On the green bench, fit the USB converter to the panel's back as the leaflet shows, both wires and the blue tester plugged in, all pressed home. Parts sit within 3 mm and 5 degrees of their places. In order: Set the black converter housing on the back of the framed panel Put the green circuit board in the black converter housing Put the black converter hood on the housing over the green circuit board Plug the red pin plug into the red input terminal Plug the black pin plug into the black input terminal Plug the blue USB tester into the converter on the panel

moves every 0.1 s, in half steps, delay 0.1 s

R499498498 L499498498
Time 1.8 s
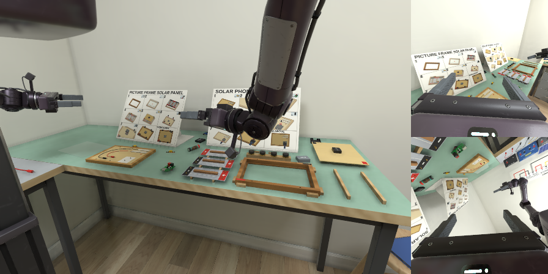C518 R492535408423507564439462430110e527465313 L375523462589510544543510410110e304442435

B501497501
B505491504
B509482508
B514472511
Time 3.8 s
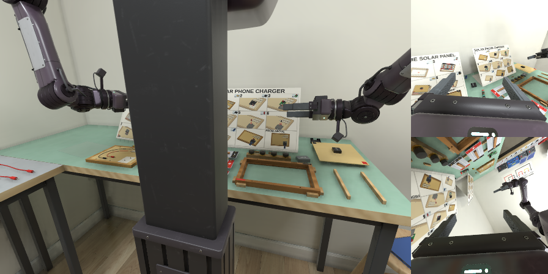C518 R570535427411507545456462418110e624465341 L444522452577510563563510423110e379442410

hold
hold
hold
hold
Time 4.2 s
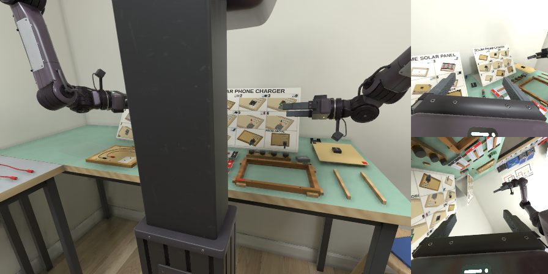C518 R569535427411507544456463418110e625465342 L442523451577509564563510423110e381442410

hold
hold
hold
hold
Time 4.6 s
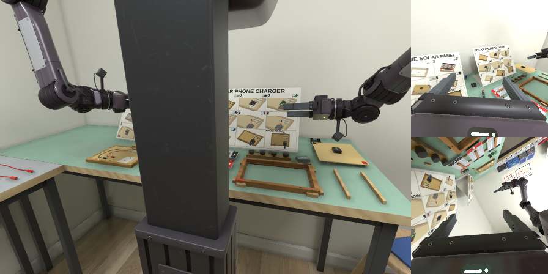C518 R570535427411507544456462418110e626465342 L443522452577510564563510423110e381442410

R514506507495502495500 L508516488497498503491
R537516520487506489492 L520536479491496506460
R563526533478512483500 L533558466478492511500
R583536543470518478478 L542578451464486521460
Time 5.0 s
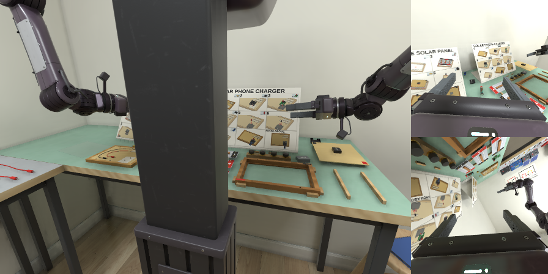C518 R577538432414519547449458424110e626463344 L447530448574519565565506424110e381445408

R595540550470522474500 L547588444455478527500
R598542554469526472460 L546594442451474529460
R599542556469530470500 L541600446454472531460
R599542558471532470481 L538602450458470530468
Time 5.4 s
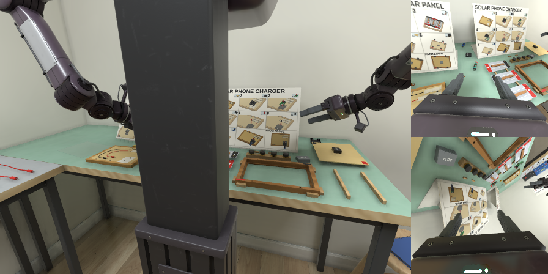C518 R600548444431547555428455447070e628462349 L458552436553555565578498438060e381452402

R596542560473536469500 L533600464465472526500
R592544563475540469500 L526594478474478522500
R584542565479542470500 L516572490485488514500
R573540568481542471500 L508546498491494506500
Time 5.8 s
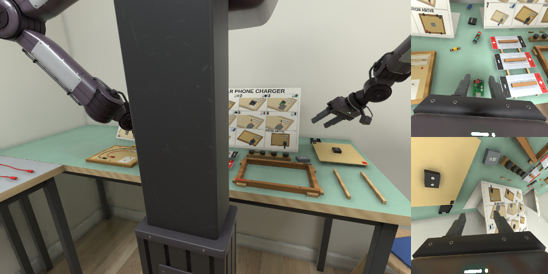C518 R618557456457568559410464475064e627464354 L464570431533573559588500452042e386466392

R559540571484542473500 L500522502
R545540572488542472500
R531540573490542474500
R518538572492542475500 L498500498
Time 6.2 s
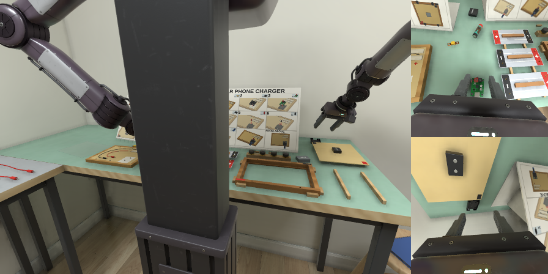C518 R632567474495581558402485513064e620473370 L464574431531576558588500453042e388470391

R508536564495538479500
R500534555496534482500
R497530540499524486500
R495526524500514490500
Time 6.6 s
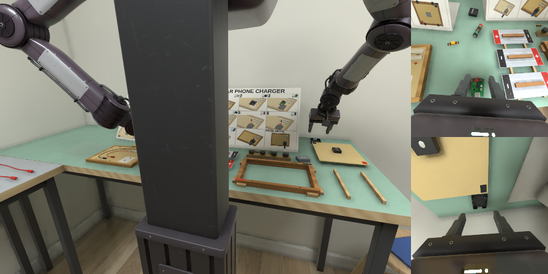C518 R633575487519582553407498537064e610479384 L464575432531576558588500453042e388470390

R498516509
hold
hold
hold
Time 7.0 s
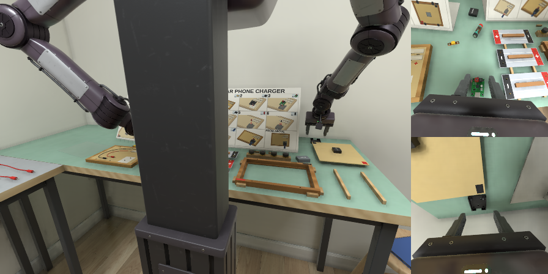C518 R633577488523582553408500540064e607480387 L464575431531576558588500453042e388470391

hold
hold
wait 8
R499496496 L499498496
hold
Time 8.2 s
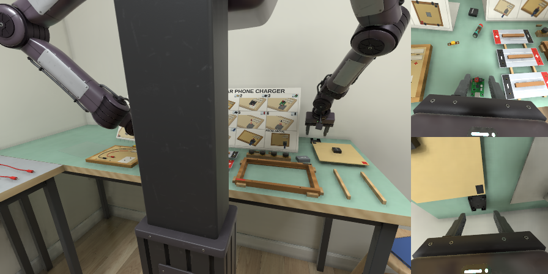C518 R633577488523582553408500539064e607480387 L464575431531576558588500453042e388470390

hold
hold
R502510502 L500510502
R505522505 L501520504
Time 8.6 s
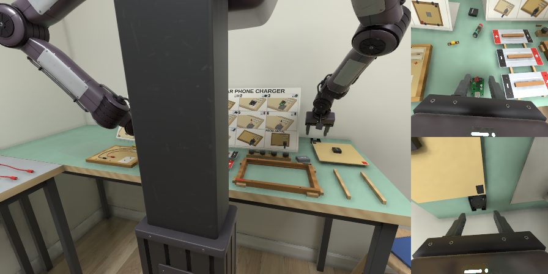C518 R633578488523582553408500540064e606481388 L464575431531576558588500453042e388471390

R505528505 L501526506
R505528505 L503526505
R503524505 L503524505502500500500
R500518502500500500460 L501520504502500500460
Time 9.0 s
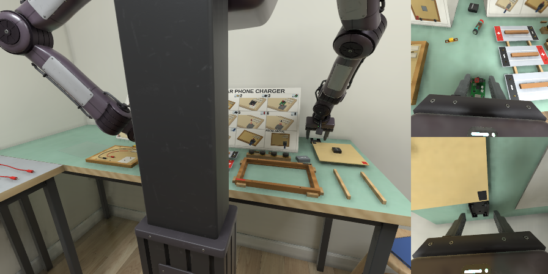C518 R635585490522582553408500539064e597481397 L465581433531575558588500453042e391475389

R500506498500500500460 L500512500500500500460
R499498496500500500460 L500504500500500500460
hold
L502498498500500500470
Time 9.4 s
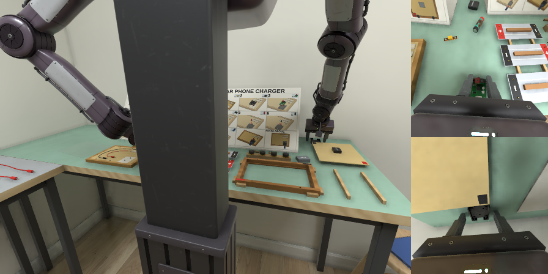C518 R635586490522582553408500539050e593481401 L465583434531575558588500453021e392476389

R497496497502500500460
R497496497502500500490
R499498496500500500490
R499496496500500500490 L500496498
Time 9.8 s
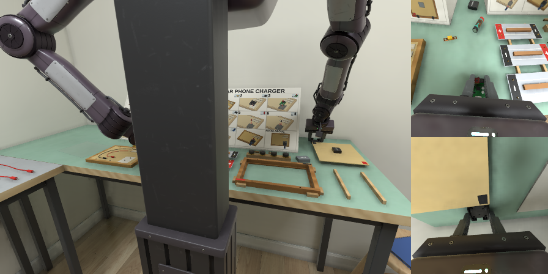C518 R635586490522582553408500539043e594481399 L465583433531575558588500453021e392476389

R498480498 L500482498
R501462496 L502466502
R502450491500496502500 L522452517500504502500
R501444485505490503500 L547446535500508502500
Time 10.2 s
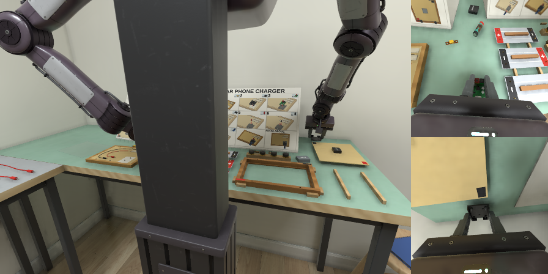C518 R635579490522582553408500538043e604480391 L467576435531575558588500452022e390473391

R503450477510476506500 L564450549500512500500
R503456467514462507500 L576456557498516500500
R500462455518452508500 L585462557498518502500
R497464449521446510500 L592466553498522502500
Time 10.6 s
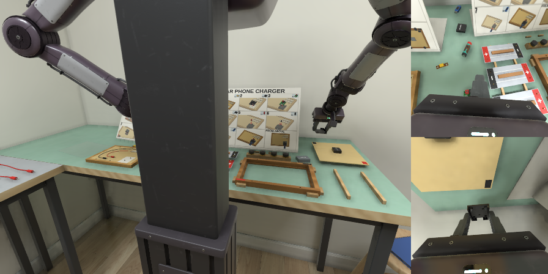C518 R635569483503577564401493513043e617475376 L484567447536576554582501443000e392476397

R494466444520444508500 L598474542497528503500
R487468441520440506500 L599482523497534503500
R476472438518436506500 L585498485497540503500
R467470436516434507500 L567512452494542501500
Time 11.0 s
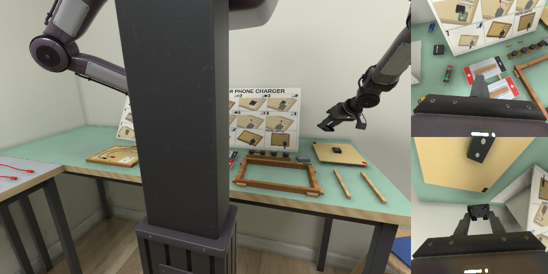C518 R633564472474568569404490474043e622471369 L503563453545578544568502427000e398482403

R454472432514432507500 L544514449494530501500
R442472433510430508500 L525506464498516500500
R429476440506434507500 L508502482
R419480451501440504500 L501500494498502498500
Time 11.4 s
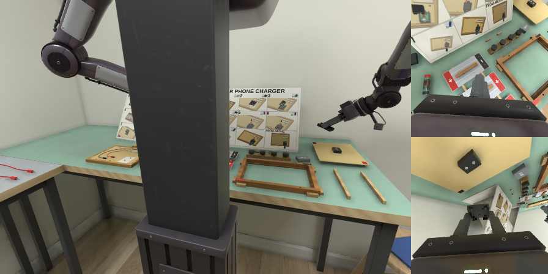C518 R623558457439560552430489429043e624465372 L512565444551580532553501415000e403486406

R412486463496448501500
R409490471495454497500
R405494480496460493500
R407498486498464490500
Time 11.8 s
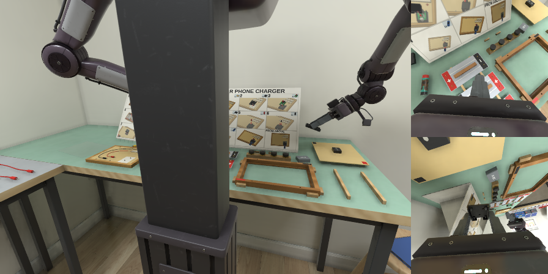C518 R601556450424562522464488408043e625458381 L512565444551580531552500415000e403486406

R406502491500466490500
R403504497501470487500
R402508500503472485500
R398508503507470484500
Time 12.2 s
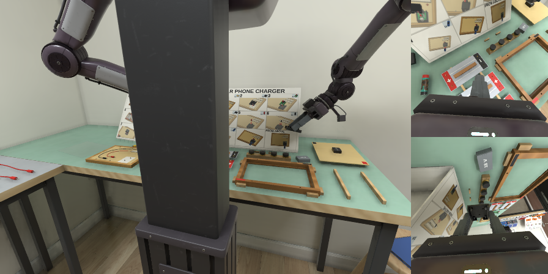C518 R580558449428569504486491401043e623455388 L512565444551580531552500415000e403486406

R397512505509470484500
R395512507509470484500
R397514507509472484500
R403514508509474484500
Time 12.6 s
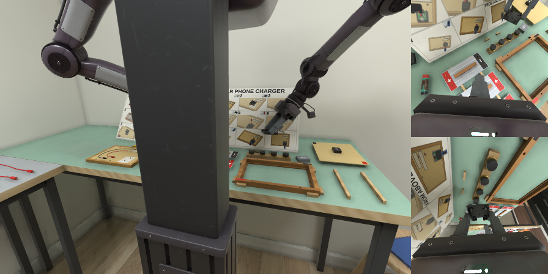C518 R557561450437577493508498400043e615456398 L512565444551580531552500415000e403486406

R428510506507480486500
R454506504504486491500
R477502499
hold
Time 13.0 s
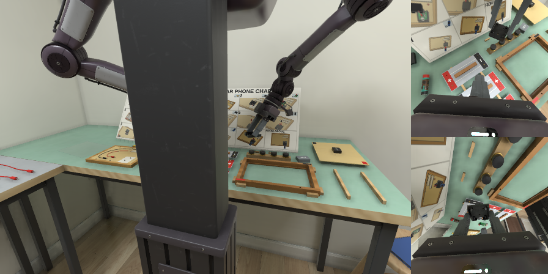C518 R546563452444582489519500402043e610457405 L512565444552580531552500415000e403486406

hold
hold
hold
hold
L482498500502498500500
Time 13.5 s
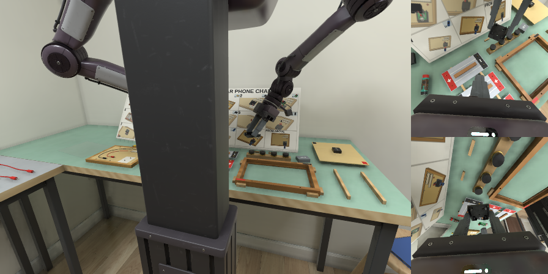C518 R546563452444582489519500402043e609457405 L512565444552580531552500415000e403486406

L459496501502496500516
L432494507502494500500
L411490514502490500530
L395490516502484500500e448430497
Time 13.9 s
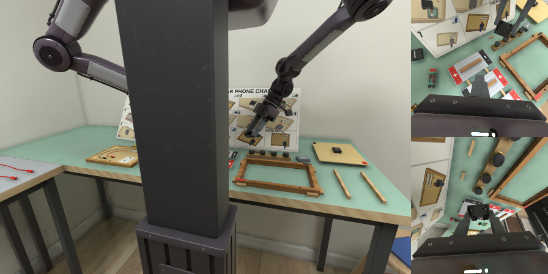C518 R546563452444582489519500402043e609457405 L501564446550579534556501417000e394476406

L392490512503480497540
L391496500503476497532
L396502485503472497520
L414512454503468497500
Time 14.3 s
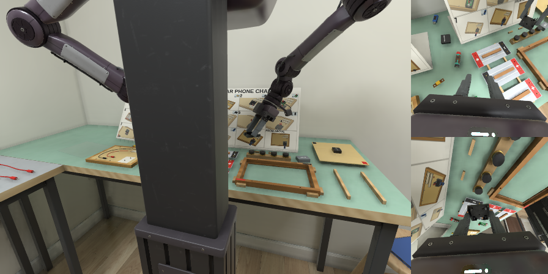C518 R545563452444582489519500402043e609457405 L476563447545578544569501427050e385460405

L436522426503468497500
L466528413503472497500
L488528412504478499500
L495522431502486500500
